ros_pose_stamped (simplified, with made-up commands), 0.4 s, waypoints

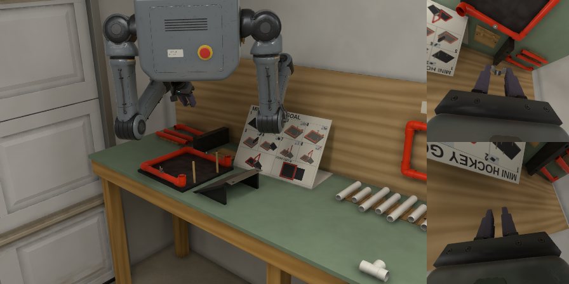R 493 -266 379, 72 0 -70, 0 100 0, 20. L 428 86 318, 52 -23 -82, 39 92 0, 33. Base. Camera -1514 -221 873, 93 10 -36, 9 -100 -4
right_pose: {position: {x: 0.4930, y: -0.2656, z: 0.3788}, orientation: {x: 0.002, y: 0.921, z: -0.001, w: 0.389}}
right_gripper: {position: 0.0199}
left_pose: {position: {x: 0.4280, y: 0.0859, z: 0.3175}, orientation: {x: 0.191, y: 0.935, z: -0.061, w: 0.291}}
left_gripper: {position: 0.0327}
base: {forward: 0.0000, left: 0.0000, turn_left: 0.000}

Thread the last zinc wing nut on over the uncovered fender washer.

right_pose: {position: {x: 0.4927, y: -0.2651, z: 0.3787}, orientation: {x: 0.002, y: 0.921, z: 0.000, w: 0.389}}
left_pose: {position: {x: 0.4279, y: 0.0864, z: 0.3175}, orientation: {x: 0.191, y: 0.935, z: -0.060, w: 0.291}}
left_gripper: {position: 0.0299}
base: {forward: 0.0038, left: -0.0212, turn_left: 0.241}
